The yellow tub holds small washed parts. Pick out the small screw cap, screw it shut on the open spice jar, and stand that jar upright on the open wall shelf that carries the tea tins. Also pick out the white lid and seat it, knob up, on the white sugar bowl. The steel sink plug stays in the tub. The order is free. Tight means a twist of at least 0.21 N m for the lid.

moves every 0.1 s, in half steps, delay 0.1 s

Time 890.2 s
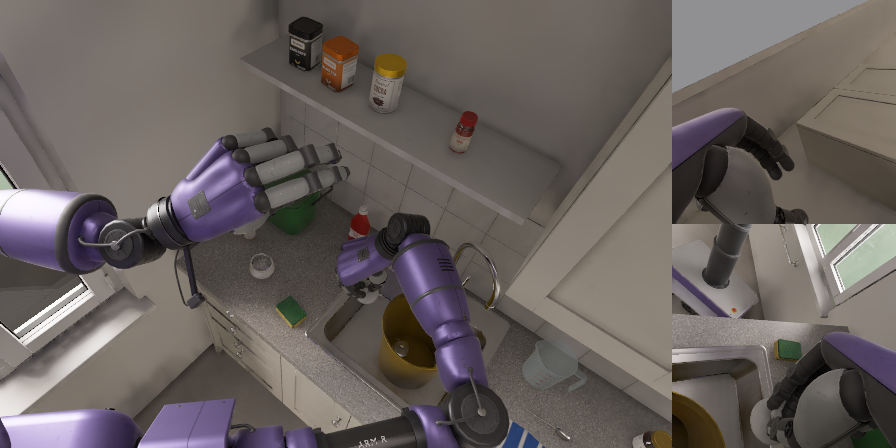C552 R552801425524595517404526494007t525560717i542595720m511592718r482575598l461573589e592722303 L512635380583509556467588535065t526464718i541372720m511372719r483430615l462432604e321671364

R409494538503526511500t505512497i497487495
R410496539503526511500
R409498540500526511500
R410498542498528510500
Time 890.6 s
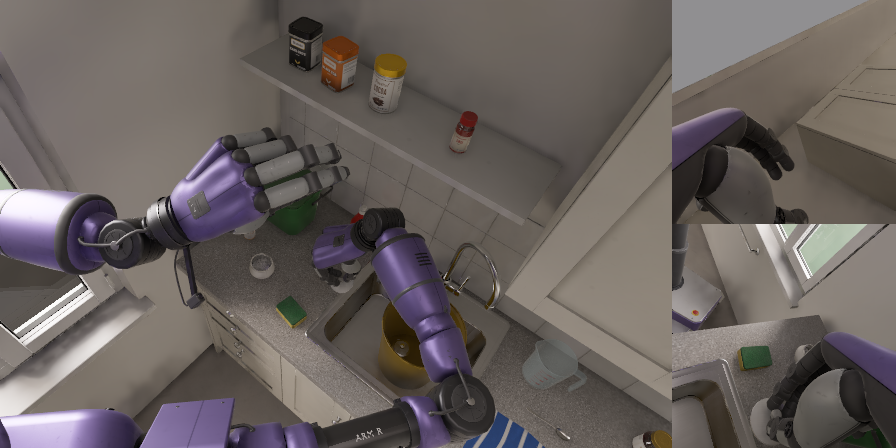C552 R532800434521597513403520514007t526560717i542595720m511592718r482575598l461573589e589730311 L512635380583509556467588535065t526464718i541372720m511372719r483430615l462432604e321670364

R409496543497528508500
R409498543496528510500
R410500545496528510500
R413502545496530510500e447548581
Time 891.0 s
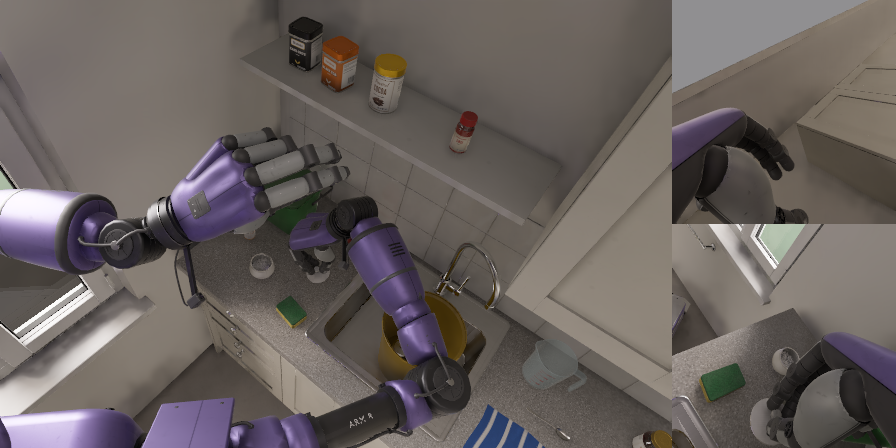C552 R512800443518598502407516534007t526560717i542595720m511592718r482575598l461573589e582742326 L512635380583509556467588535065t526464718i541372720m511372719r483430615l462432604e321670364

R413502542497530511500
R414504543497528511500
R414508543497528511500t506512496m500500501
R416514542498528513500
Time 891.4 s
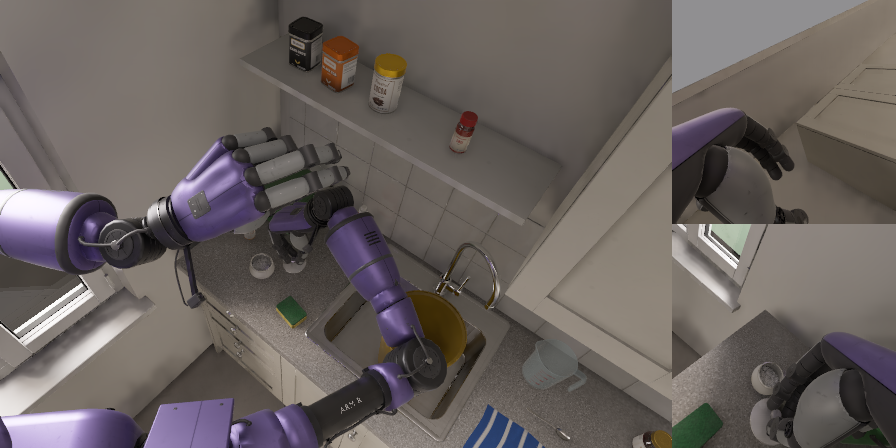C552 R493802452510599491416513553007t526560717i542595720m511592718r482575598l461573589e573749339 L512635380583509556467588535065t526464718i541372720m511372719r483430615l462432604e321671364

R421518536500526511500
R433522531501522510500
R444526526503518509500
R459532517503514509500
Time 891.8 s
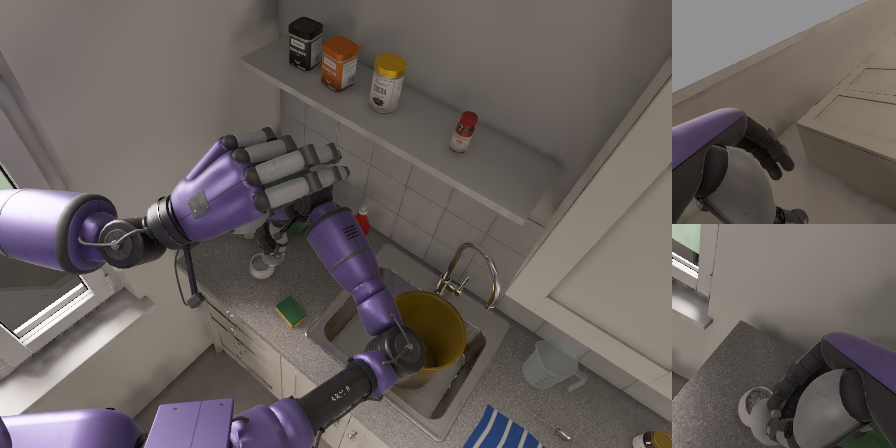C552 R476806460501599485428511568007t526560717i542595720m511591719r482575598l461573589e564755349 L512635380583509556467588535065t526464718i541372720m511372719r483430615l462432604e321671364

R474534508503508506500
R490526501503504503500
R497510500504502502500
hold
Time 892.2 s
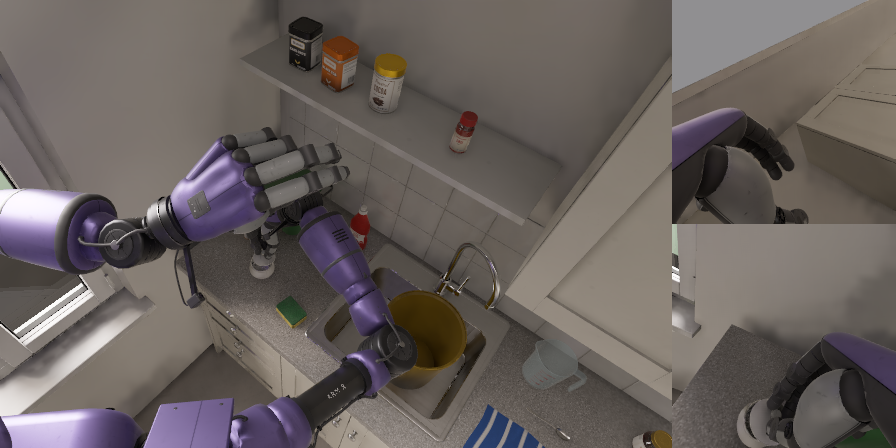C552 R470813463496599484432509573007t526560717i542595720m511591719r482575598l461573589e561760350 L512635380583509556467588535065t526464718i541372720m511372719r483430615l462432604e321671364

Rt505510498i497489496m500501500
Rt505508498i498490496m500502500
R496506496503500503500
R490518493505500509500
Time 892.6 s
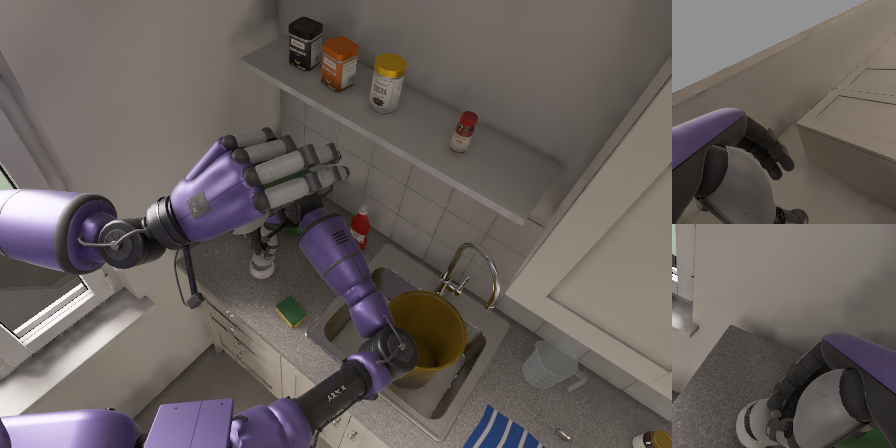C552 R470813464496599486432508573008t527559717i542595720m511592718r482575598l461573589e561760349 L512635380583509556467588535065t526464718i541372720m511372719r483430615l462432604e321671364

R490522493504500510500t504510498
R496518496503502506500t504511498i497489496m500499500
R499510499t504512497m500496498
R500508497t504511497m500497498
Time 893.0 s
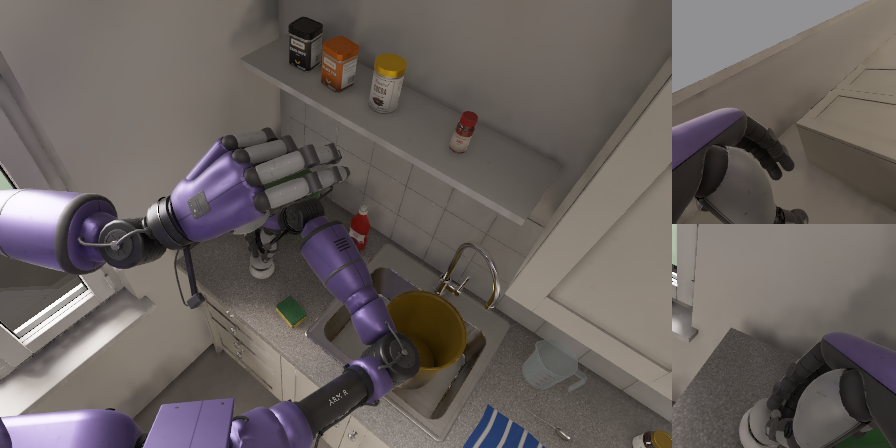C552 R468817463491599489432502574008t527559717i542595720m511593719r482575598l461573589e563763346 L512635380583509556467588535065t526464718i541372720m511372719r483430615l462432604e321671364

R500504497t503506498i498492497m500500499
R500504497t502506499m500502501
R500504497t502507498i497491497m500501501
R500504497t502506499i498492498
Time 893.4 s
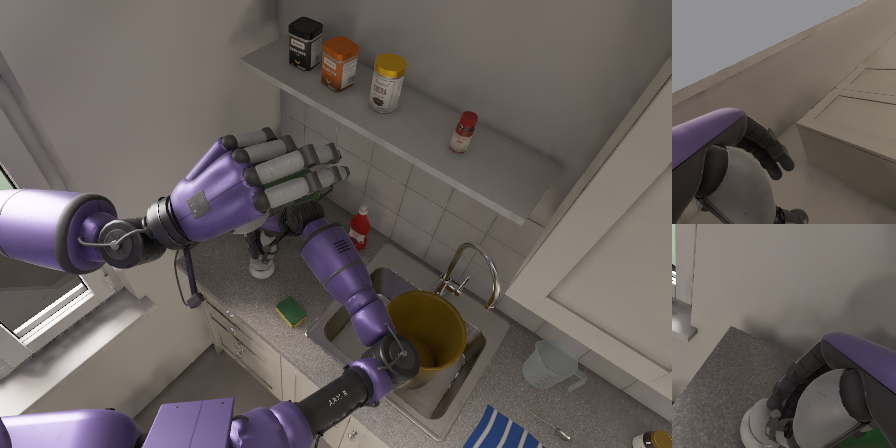C552 R467819463491599489433502574008t527559717i542595720m511591717r482575598l461573589e563763346 L512635380583509556467588535065t526464718i541372720m511372719r483430615l462432604e321671364

R500502497i498493498
R500502497r500500501
R501502499l501500501
Re480504522
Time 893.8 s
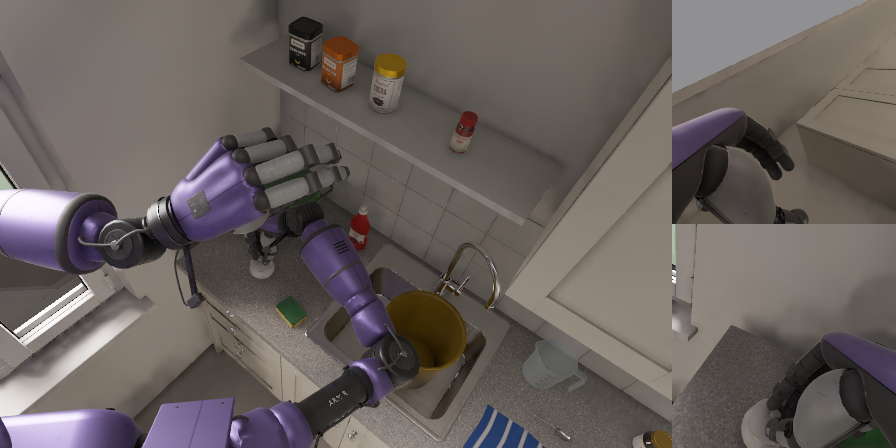C552 R467821463491599489433502574009t526558718i542594720m511592718r482575598l461573589e563764345 L512635380583509556467588535065t526464718i541372720m511372719r483430615l462432604e321671364

hold
Rt503507498
hold
hold
